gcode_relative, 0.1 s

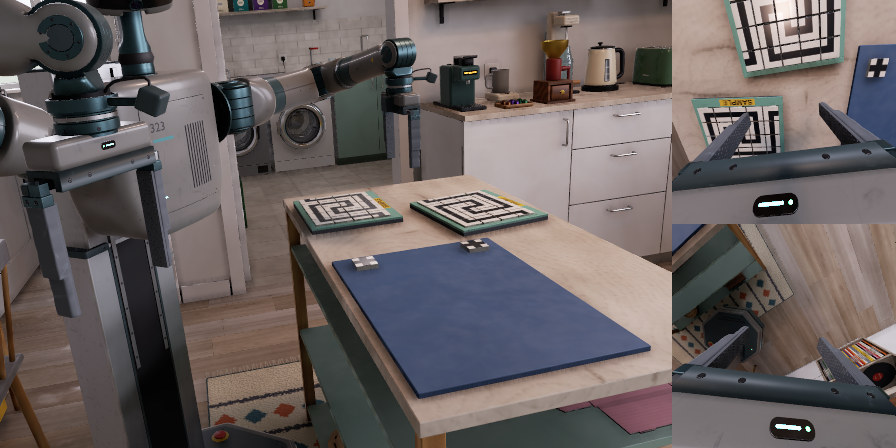R 398 -450 259, 0 0 -100, 0 -100 0, 128. L 357 536 176, 0 0 -100, 73 -68 0, 128. Base. Camera 913 -889 509, -45 84 -31, 89 45 -7

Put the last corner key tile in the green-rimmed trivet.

M2
